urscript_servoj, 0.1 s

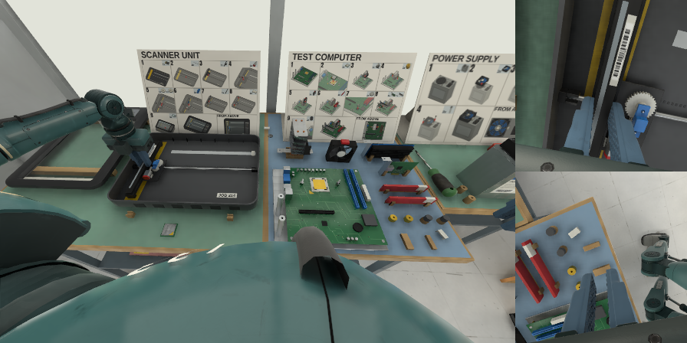R joints 103 83 -96 119 -85 96 -58, 358 -378 182, 0 0 -100, -100 -6 0, 13. L joints 50 74 -59 87 80 -82 23, 428 485 33, 0 0 -100, 21 -98 0, 18. Torso joints 371. Base. Head 14 50. Camera 104 18 495, 62 15 -77, 24 -97 0
servoj([1.8010, 1.4542, -1.6671, 2.0742, -1.4866, 1.6775, -1.0120]) # right
rq_move(225) # right
servoj([0.8668, 1.2931, -1.0274, 1.5229, 1.4007, -1.4275, 0.4017]) # left
rq_move(212) # left
set_torso([0.371])
set_base([0.000, 0.000, 0.0000])
set_head([0.2430, 0.8735])

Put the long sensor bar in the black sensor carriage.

rq_move(181) # left
set_base([0.000, 0.000, -0.0001])
set_head([0.2421, 0.8711])
